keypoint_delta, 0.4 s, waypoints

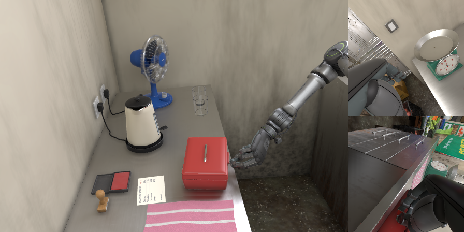R 167 761 965, -90 41 12, -5 17 -98, 0, tips 20 48 147, 28 64 150, 7 59 147, -12 49 68, -26 48 61. L 156 360 32, 0 100 0, 100 0 0, 114, tips 18 13 147, 25 -124 148, 5 -124 149, -15 -125 145, -33 -123 122. Camera 802, -5 48 87, 100 10 0

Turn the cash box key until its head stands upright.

R499499500501500503502504495t499517493i498489495m500496499r500502499l501500500 L500500500500500500500500500
